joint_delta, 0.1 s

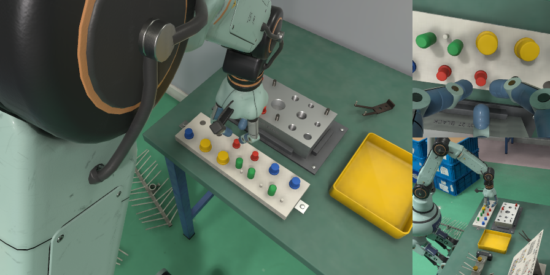R joints -13 12 108 -3 49 -55, 422 98 66, 0 1 -100, 35 94 1, 22, tips 0 -19 147, 16 9 146, -16 10 146. Torso joints 149. Base. Camera 95 -108 591, 42 39 -82, 65 -76 -2

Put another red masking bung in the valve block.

R501520514499466501501t500500500i500500500m500500500
